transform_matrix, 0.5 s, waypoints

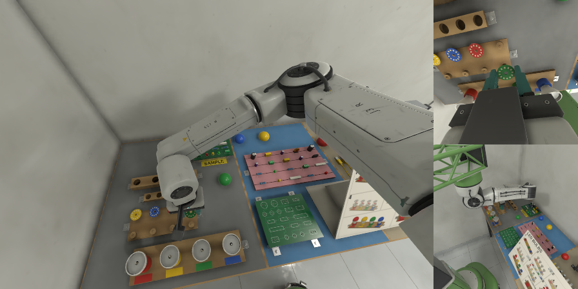R 683 137 91, 0 1 -100, -41 -91 -1, 38. Base. Camera 506 152 616, 53 -35 -77, -55 -83 0
matrix: 0.912 -0.410 0.002 0.683 -0.410 -0.912 0.007 0.137 -0.001 -0.007 -1.000 0.091; gripper: 0.038
base: 0.000 0.000 0.000

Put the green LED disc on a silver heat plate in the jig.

matrix: 0.912 -0.411 0.000 0.583 -0.411 -0.912 0.006 0.159 -0.002 -0.006 -1.000 0.109; gripper: 0.036
